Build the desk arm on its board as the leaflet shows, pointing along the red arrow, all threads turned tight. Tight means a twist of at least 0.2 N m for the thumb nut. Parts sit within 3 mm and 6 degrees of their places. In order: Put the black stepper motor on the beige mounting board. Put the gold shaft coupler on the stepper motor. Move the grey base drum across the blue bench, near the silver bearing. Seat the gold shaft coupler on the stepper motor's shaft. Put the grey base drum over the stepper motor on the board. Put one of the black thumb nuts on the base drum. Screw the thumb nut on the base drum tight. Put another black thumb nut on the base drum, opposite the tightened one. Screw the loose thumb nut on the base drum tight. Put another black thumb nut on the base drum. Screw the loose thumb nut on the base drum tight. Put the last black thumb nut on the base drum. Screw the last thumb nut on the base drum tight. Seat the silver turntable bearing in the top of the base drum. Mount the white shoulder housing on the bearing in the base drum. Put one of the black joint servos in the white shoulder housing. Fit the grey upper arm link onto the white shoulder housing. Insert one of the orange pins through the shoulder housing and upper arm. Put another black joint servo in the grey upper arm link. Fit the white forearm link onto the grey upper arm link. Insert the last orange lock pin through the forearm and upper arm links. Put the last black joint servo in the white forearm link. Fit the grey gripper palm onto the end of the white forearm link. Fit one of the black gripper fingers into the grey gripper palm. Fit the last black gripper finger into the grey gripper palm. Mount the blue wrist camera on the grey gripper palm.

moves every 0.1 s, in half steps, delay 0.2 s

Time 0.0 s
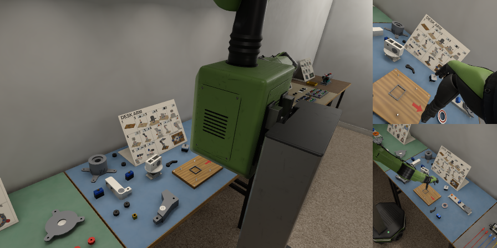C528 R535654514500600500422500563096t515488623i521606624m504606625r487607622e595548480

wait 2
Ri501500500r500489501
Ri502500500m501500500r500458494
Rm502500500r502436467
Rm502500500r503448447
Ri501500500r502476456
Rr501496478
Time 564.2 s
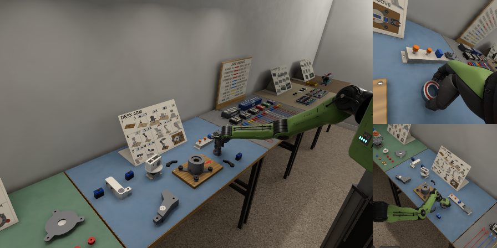C528 R558702550500600500499500600049t515512625i524576626m506575625r490541558e624630498

R454446447500476498500r500501499
R448442436500468498500
R444440432500462500500
R442440434502462500500
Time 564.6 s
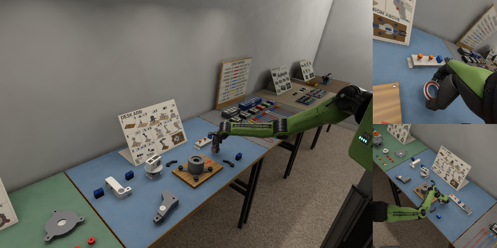C528 R552692544501600500495500600049t515512625i524576626m506575625r490542556e624630498

R440440436502462502500
R438438438502462504500
R438444436502462504500
R440452432502462504500
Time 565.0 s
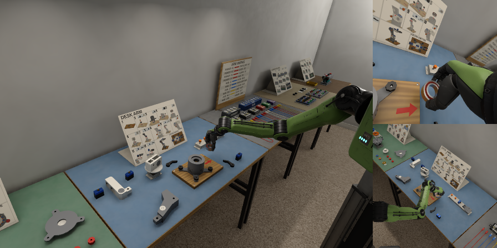C528 R541679531501600502469499595048t515512625i524576626m506575625r490543556e623631496

R443468424500462502500
R448486416498462498500
R454504415496464496500
R458514417496466496500
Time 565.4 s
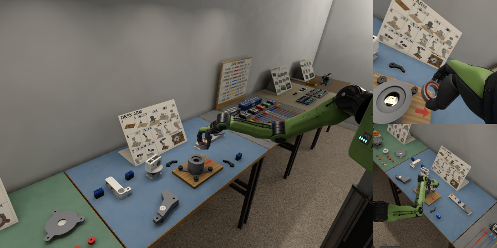C528 R528670517498600503445497583048t515512625i524576626m506575625r490543556e618631491

R470524434498474498500
R484532463498482500500
R495532486
hold
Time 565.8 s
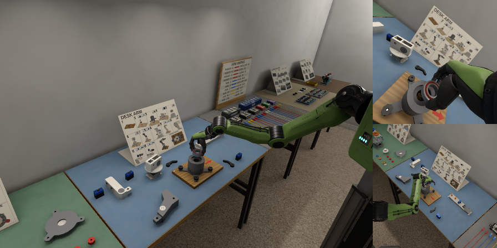C528 R521671503500600500428500569048t515512625i524576626m506575625r490543556e612633482

hold
hold
hold
hold
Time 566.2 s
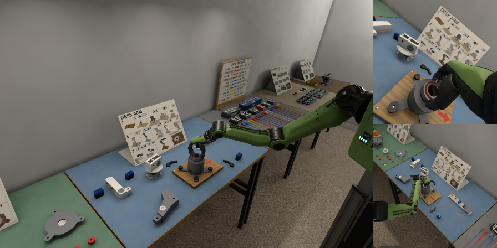C528 R519676499500600500424500565048t515512625i524576626m506575625r490543556e612634481

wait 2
R502500500502498500500
hold
R502502502502498500500
hold
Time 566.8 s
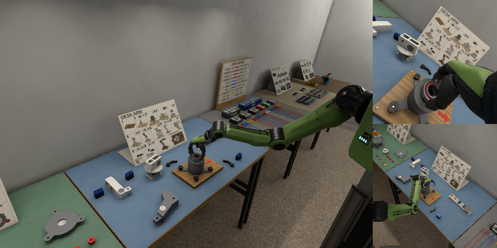C528 R520676500500600500424500565048t515512625i524576626m506575625r490543556e613634481

R500502500
R500502498
R500504498500498500500
R500506498
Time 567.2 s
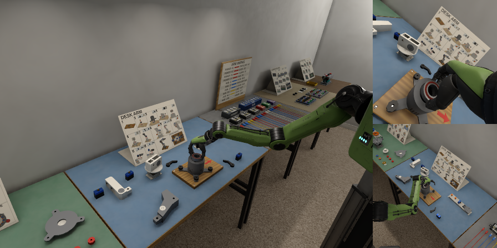C528 R520677500500600501423500564048t515512625i524576626m506575625r490543556e613634481

Rt502521497i498488498m500490497
R500504500
R500504500
R500504500
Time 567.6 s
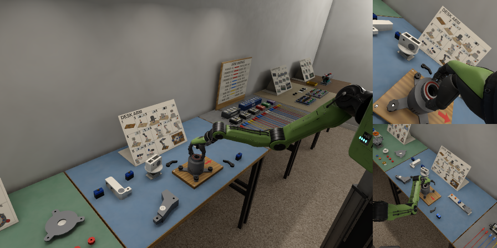C528 R520678500500600501423500564049t515512625i524576626m506575625r490543556e613635481

R500502500
R500502500
hold
hold
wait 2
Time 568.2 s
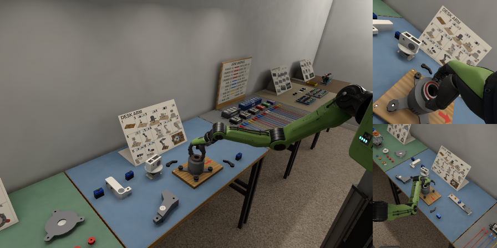C528 R520679500500600501423500564049t516512625i523576626m506575625r490543556e613635481

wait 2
R500504500t500511499i499494499m500495499
Rt500499500i500499500m500499500
Rt500499500i500502500m500502500
Rt500498500i500503500m500503500
Rt500498500i500505500m500504500
Rt500493500i500511500m500511500r500499502
